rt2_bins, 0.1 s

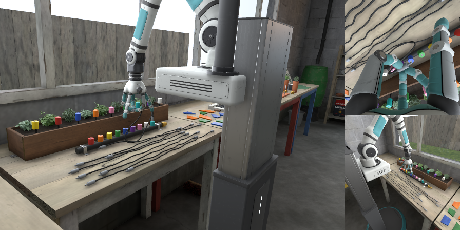R 470 8 155, 0 0 -100, 100 6 0, 9, tips 0 -13 132, 98 -32 141, 7 10 132, -7 11 132, -90 -29 145. Base. Camera -385 826 455, 59 -77 -25, -78 -62 5

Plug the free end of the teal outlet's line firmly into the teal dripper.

0 129 109 130 128 128 128 255 128 128 128 128 128 128 128 128 128 128 128 128 128 128 128 128 128 128
